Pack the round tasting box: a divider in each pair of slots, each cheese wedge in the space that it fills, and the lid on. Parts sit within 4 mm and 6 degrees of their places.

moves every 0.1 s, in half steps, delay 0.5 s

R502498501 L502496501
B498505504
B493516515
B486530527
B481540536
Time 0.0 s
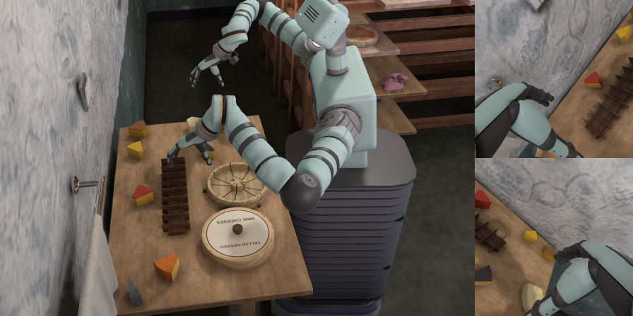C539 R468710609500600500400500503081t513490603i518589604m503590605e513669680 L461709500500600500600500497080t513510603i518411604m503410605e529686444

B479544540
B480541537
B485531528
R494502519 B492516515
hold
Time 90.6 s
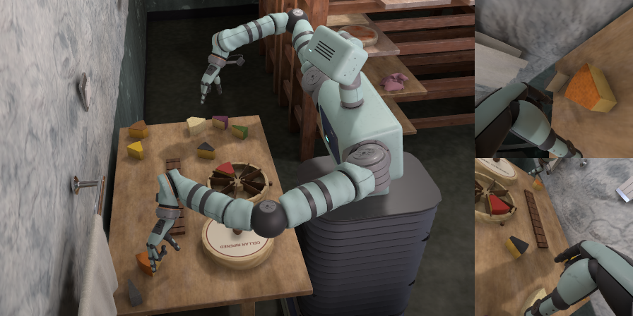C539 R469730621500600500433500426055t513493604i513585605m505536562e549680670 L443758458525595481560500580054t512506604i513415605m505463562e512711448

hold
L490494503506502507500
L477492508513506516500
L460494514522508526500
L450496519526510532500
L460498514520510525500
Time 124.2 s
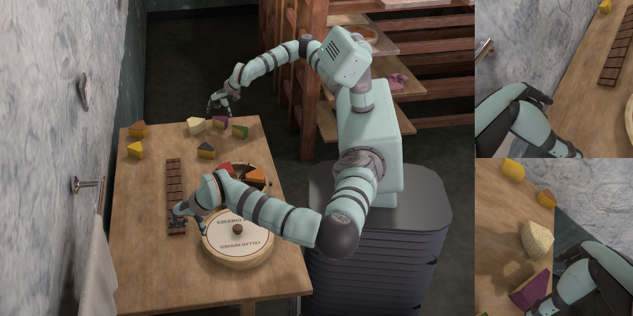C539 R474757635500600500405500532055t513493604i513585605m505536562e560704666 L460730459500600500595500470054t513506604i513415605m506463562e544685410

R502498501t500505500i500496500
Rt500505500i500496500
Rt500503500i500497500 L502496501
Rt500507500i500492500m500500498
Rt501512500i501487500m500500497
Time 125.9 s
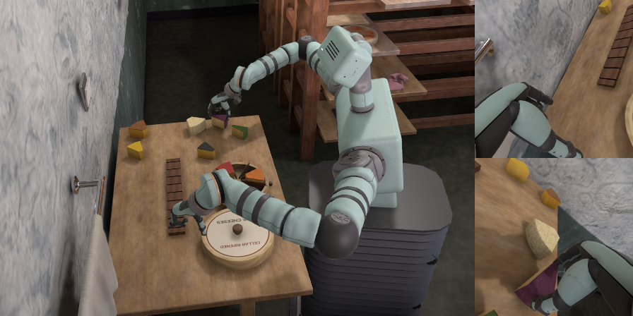C539 R475759633500600500404500529037t513506605i513574605m505536555e561705666 L460730459500600500595500470054t513506604i513415605m506463562e544685410

R544496380498448499500e446518474
R544498380498448499500
R544498380498448499500
R544496380498448499500
R541496387500450500500
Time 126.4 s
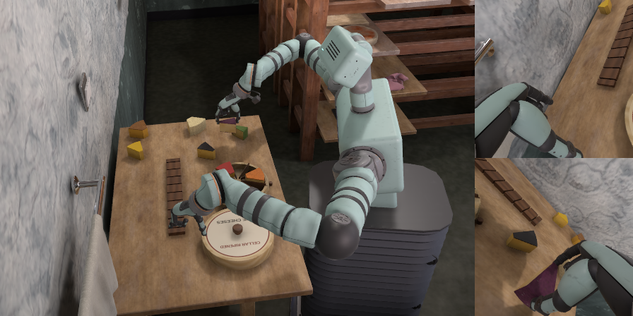C539 R485748604499600501401500487038t513505604i513573605m505537553e556703665 L460730459500600500595500470054t513506604i513415605m506463562e544685410

R535498400500456500500
R526500429498470499500
R516502459498482499500
R508500484
R505498498
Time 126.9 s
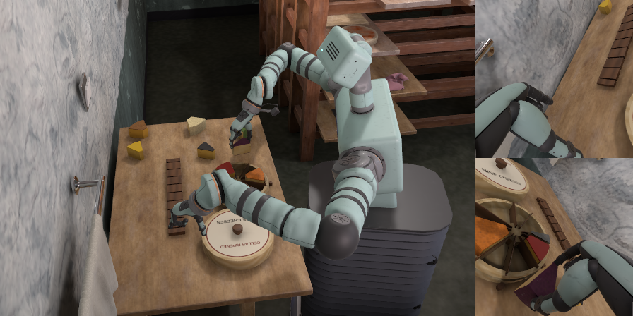C539 R496748571500600500419500442038t513505604i513573605m505537553e539708655 L460730459500600500595500470054t513506604i513415605m506463562e544685410

hold
hold
hold
hold
hold
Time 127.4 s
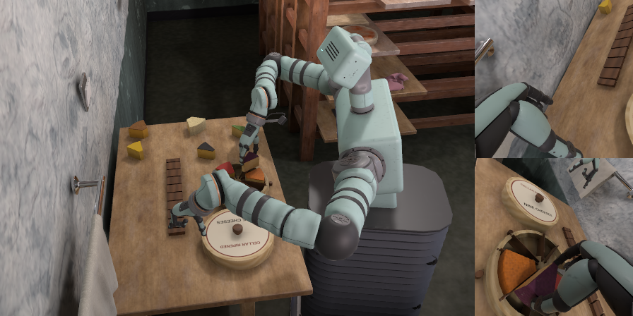C539 R501748554500600501436500423038t513505604i513573605m505537553e529712645 L460730459500600500595500470054t513506604i513415605m506463562e544685410

hold
R501496503
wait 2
R502506505498498499500
R502514507
R500514504
R501512503
R502514501
R504514501
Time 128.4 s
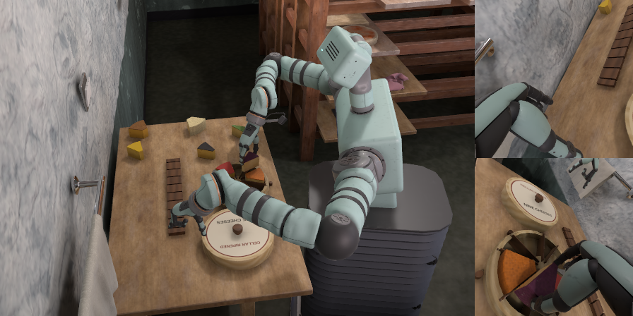C539 R501748554500600500436500423038t513505604i513573605m505537553e529712645 L460730459500600500595500470054t513506604i513415605m506463562e544685410

R504508501
hold
hold
hold
R502506501
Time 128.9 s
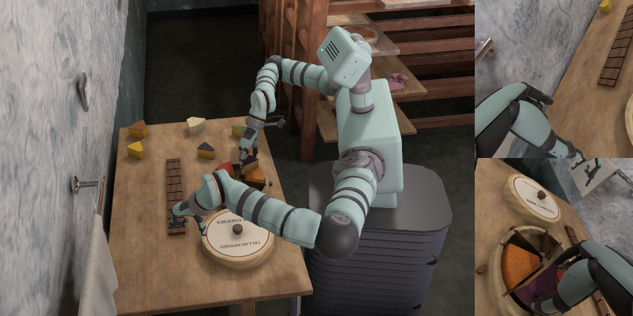C539 R501753555500600499437500423038t513505604i513573605m505537553e530716646 L460730459500600500595500470054t513506604i513415605m506463562e544685410

R502514501500498500500
R502518501
R504518501
R504514501
R502508501
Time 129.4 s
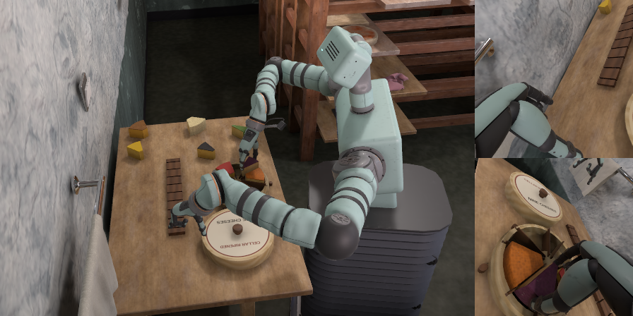C539 R501755555500600500437500423038t513505604i513573605m505537553e530717646 L460730459500600500595500470054t513506604i513415605m506463562e544685410

hold
hold
hold
R502498501t500507500i500494500
R502500501t499500500i500499500
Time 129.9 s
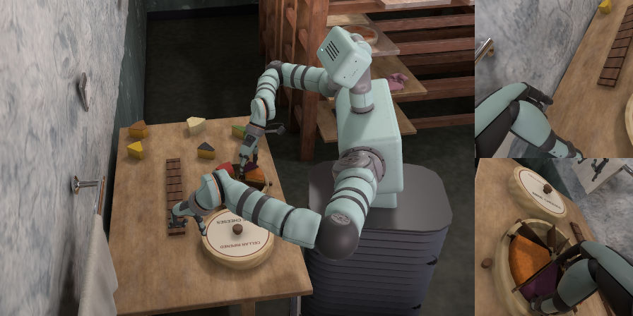C539 R501760555500600500437500422038t513505604i513573605m505537553e531721646 L460730459500600500595500470054t513506604i513415605m506463562e544685410

Rt500499500i500501500
Rt500498500i500501500
R503494503t500498500i500502500
R500486504500502500500t500497500i500502500
R492474510500512500500t500492500i500508500m500499503
R483464517500524500500t500491500i500509500m500500505
R465472534500544500500m500500505
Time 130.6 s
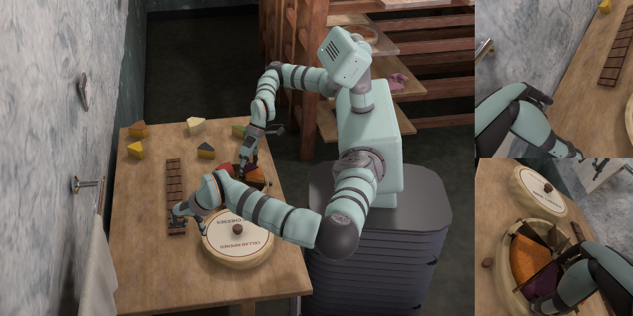C539 R501761555500600500437500422040t513504604i513575605m505537553e531721646 L460730459500600500595500470054t513506604i513415605m506463562e544685410

R449486548500564500500m500500505
R439494557499574502500m500500504
R435498560501578503500m500500503
R435498560502580501500m500500502
R433498561502580501500
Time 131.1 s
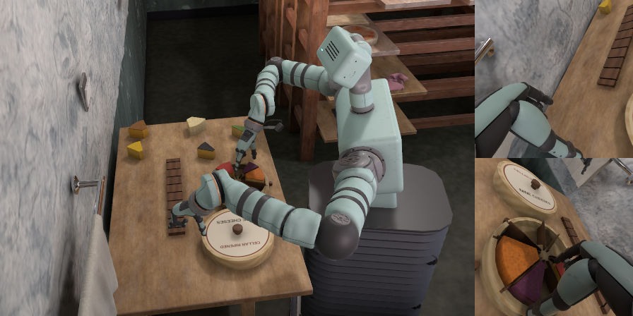C539 R498755558501600500427500432054t513494605i513584605m505537557e531717647 L460730459500600500595500470054t513506604i513415605m506463562e544685410

R433498561502580501500
R436498558502578501500
R445500551502566501500
R459504539502552501500
R478508523501532503500
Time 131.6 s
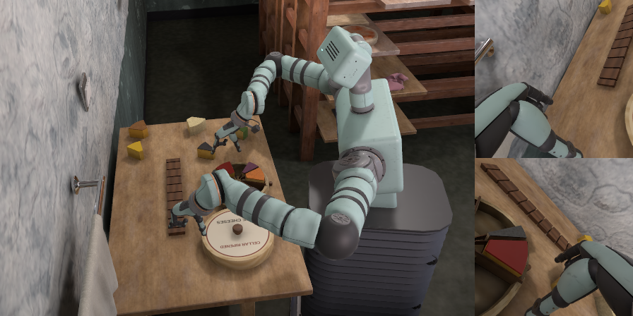C539 R480755574501600499400501497056t513493604i513585605m505537562e530712646 L460730459500600500595500470054t513506604i513415605m506463562e544685410

R494512510501514503500
R500508504
hold
R502498501
hold
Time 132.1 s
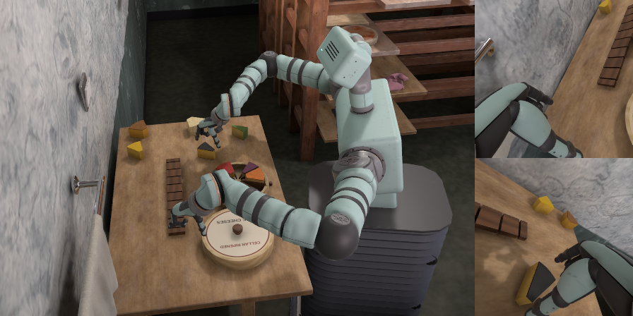C539 R465756587501600500416501555056t513493604i513585605m505537562e524707640 L460730459500600500595500470054t513506604i513415605m506463562e544685410

R502500501t500503500i500498500
R503512503t500505500i500495500
R502522505501500498500t500505500
R502520505t500504500i500495500
R501514503t500505500i500495500
R502506501t500505500i500495500
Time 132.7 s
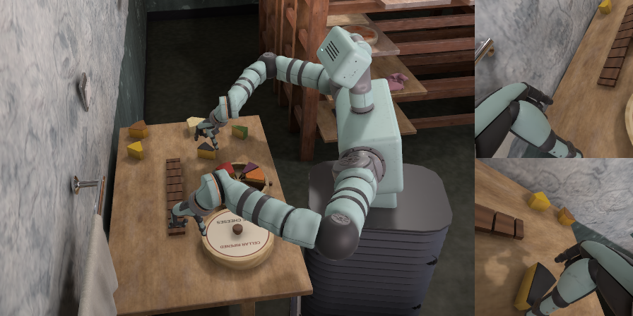C539 R464758588500600500418500558055t513493604i513585605m505537562e523708639 L460730459500600500595500470054t513506604i513415605m506463562e544685410

Rt500505500i500495500
Rt500505500i500495500
Rt500504500i500495500
Rt500503500i500496500
Rt500507500i500492500m500500498
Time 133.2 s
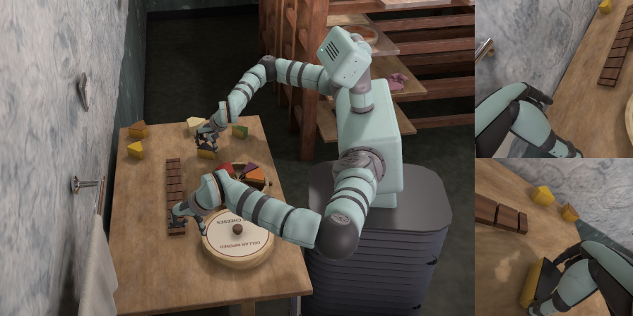C539 R464763588501600501418500558044t513500605i513577605m505537562e523711638 L460730459500600500595500470054t513506604i513415605m506463562e544685410

Rt501512500i501487500m500500497
hold
Rt501514500i501487500m500500497
Ri501487499
R504494500m500500497
R506482491500492500500
R510464480500480500500
R521442452500458500500m500500498
R530430426498438499500
